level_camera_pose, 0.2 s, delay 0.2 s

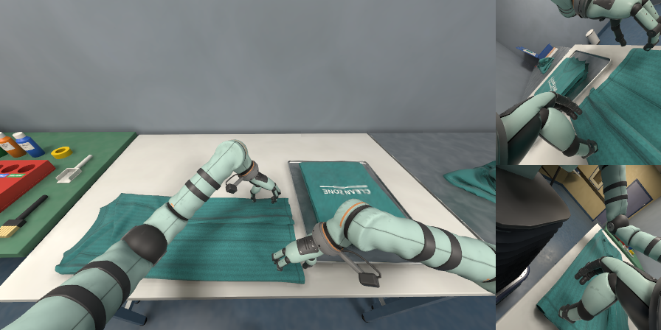R 111 462 150, 0 100 0, -100 0 -1, 49, tips 12 9 105, 18 71 105, 3 70 105. L 52 452 343, -1 100 -1, -100 -1 0, 49, tips 12 -9 104, 18 -70 106, 3 -70 105. Base. Head 0 30. Camera 519, 0 66 75, 100 0 0
R528616287500600500400500499049t500500500i500500500m500500500 L513613336499600499400499500049t500500500i500500500m500500500 B500500500 E500500

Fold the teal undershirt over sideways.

R527619287500600500400500500050 L526619341500600500400500500049t500499500
